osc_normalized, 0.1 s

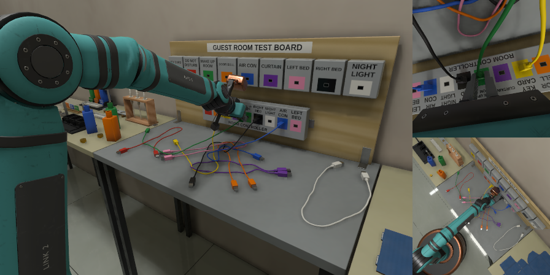R 824 356 113, 76 27 -58, -34 94 0, 16. Camera 208 -393 446, 47 79 -39, 85 -53 -5

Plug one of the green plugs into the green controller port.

[0.013, 0.003, 0.000, 0.000, 0.000, 0.000, 1.00]
